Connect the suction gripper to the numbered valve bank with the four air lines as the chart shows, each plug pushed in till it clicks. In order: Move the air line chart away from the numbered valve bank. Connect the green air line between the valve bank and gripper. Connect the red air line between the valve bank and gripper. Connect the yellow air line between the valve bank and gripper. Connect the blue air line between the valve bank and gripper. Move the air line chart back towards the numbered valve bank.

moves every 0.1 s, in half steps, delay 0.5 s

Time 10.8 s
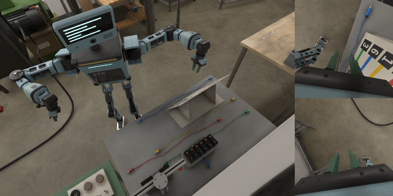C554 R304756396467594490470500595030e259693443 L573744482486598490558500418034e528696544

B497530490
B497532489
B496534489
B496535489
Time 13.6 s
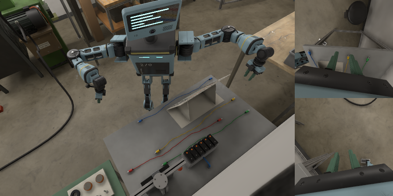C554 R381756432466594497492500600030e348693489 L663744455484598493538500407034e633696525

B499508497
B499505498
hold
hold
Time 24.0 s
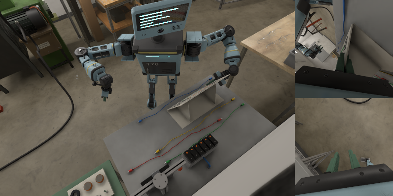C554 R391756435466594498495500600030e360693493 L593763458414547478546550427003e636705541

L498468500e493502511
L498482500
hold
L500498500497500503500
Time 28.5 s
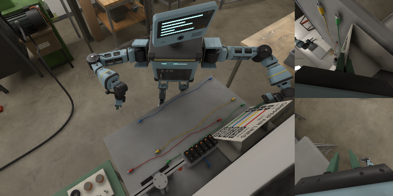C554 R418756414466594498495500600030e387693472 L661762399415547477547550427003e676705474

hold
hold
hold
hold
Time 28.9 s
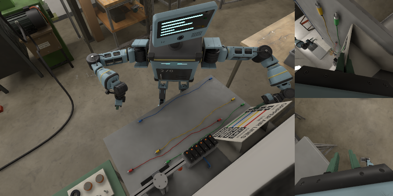C554 R418756415466594498495500600030e387693472 L661762398414546477546550427003e676705473

R500500498500500500496 L502498500
R505500495 L510494502
R511502488 L521488507
R519502478498500500500 L540478511
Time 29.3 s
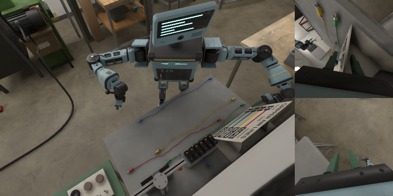C554 R418756415466594498495500600030e387693472 L661763398415548477547549427040e676705474

R526502469496502499500 L556468515
R531504464496502501500e517482453 L563466521
R536504461e520484447 L558468526499504496492e502498492
R539504456496502499500e523490446 L542478530499510487500e500502510
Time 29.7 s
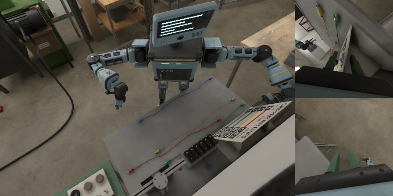C554 R419756414466594498495500600026e387693472 L663762399415548477547549427040e676704474

R539508456496502499500e525494446 L524494538499514479500
R540502452494500501500 L506502545498516473500
R542504452494500499500 L496508546499518469500
R537506457496502499500 L493512548499520467500
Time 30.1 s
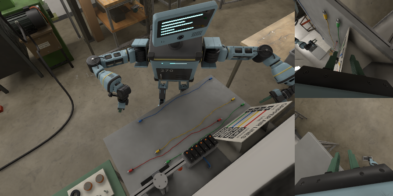C554 R425756407465594496496503600026e390691463 L675755403415548477548549427040e676704473

R528504466496502499500 L493510548497522469500e493504556
R520502476 L494510546497520470500
R511500488 L493508539498518473500
L496504528501514480500
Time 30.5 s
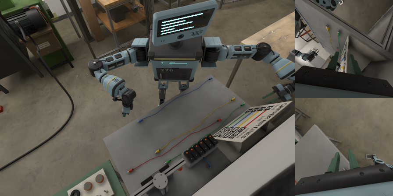C554 R434757397465594494497506600026e396689451 L679754411423562485547540421032e676704478

R500500498 L498504518501508488500
L498502508499504494500
hold
L500500500
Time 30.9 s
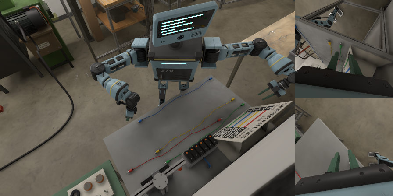C554 R439759391466594493498507600026e401690443 L677757420436577493544529415032e675704491

hold
hold
B500498502
B501494507
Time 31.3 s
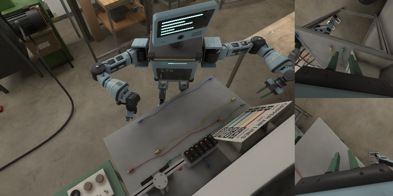C554 R440758390466594492498508600026e401689442 L677757424445583497541524412032e674703495

B501490512
B502486517
B502482521
B503478525
B503474529
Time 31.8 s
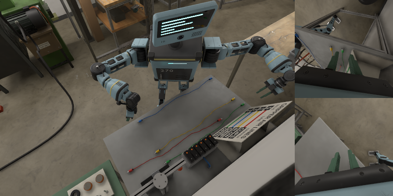C554 R440758390466594492498508600026e401689442 L677757425445583497541524412032e674703496

B504471533
B504469536
B505467539
B505465541
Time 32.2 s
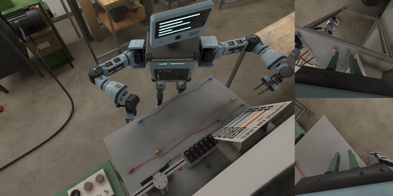C554 R439758385466594490492508599026e398689436 L674757433445583494546524414032e668703502

B505463543
B506463543
B506462544
B506462544
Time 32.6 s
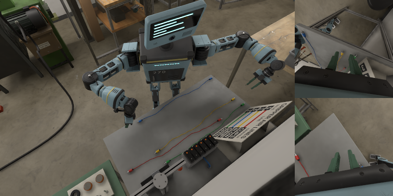C554 R438758375468594487482508598026e392689423 L666757447446583488554524419032e654703515

B505462544
B505463543
B505464542
B505466539
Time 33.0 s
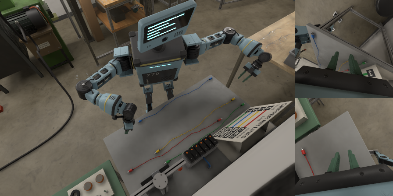C554 R438758364470594483470508595026e387689405 L655757464448583481564524427032e635703530

B505469536
B504472533
B503474531
R501500501 B503477527
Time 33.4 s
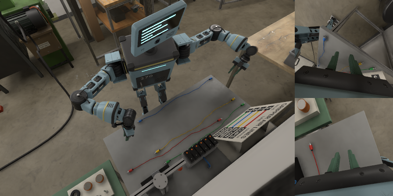C554 R440758352472594479457508590026e383689386 L642757480451583474573524436032e613703542

B502481522
B502485517
B501489512
L501502501 B501494508
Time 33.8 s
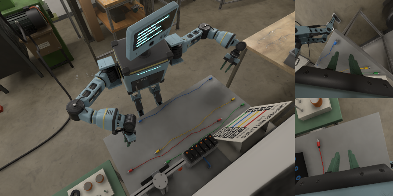C554 R442758342475594476448508585026e383689369 L630757491454583469580524444032e594703551

hold
hold
hold
hold
